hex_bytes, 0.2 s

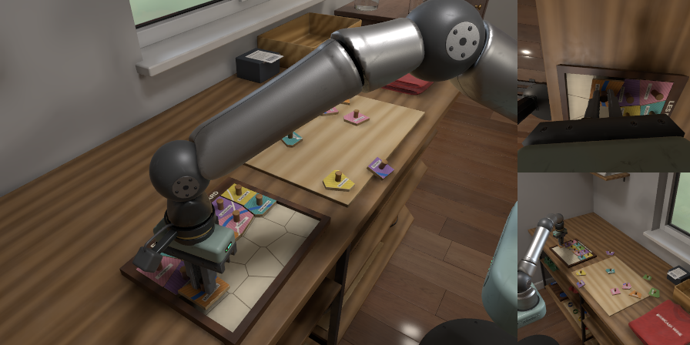R -111 506 392, 0 100 0, -91 0 42, 14. Camera 555, -3 60 80, 100 4 0

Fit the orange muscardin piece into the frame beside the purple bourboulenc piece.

7FF7FD82B81E81B81CFF2
